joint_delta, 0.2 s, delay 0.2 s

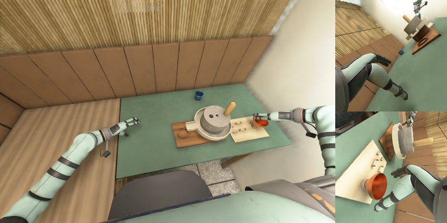R joints -10 50 33 83 120 -95 -82, 340 -578 101, 47 -17 -87, 34 94 0, 81, tips 13 -11 103, 18 88 105, 3 89 105. L joints 9 38 -28 105 100 -37 -49, 417 108 63, 29 -50 -82, -41 71 -58, 81, tips 13 10 103, 18 -89 104, 3 -89 105. Torso joints 316. Base. Camera 95 -15 616, 58 -11 -80, -17 -98 1

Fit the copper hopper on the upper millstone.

R503493497495493503492500t500500500i500502499m500500500 Lt500500500 B500500500
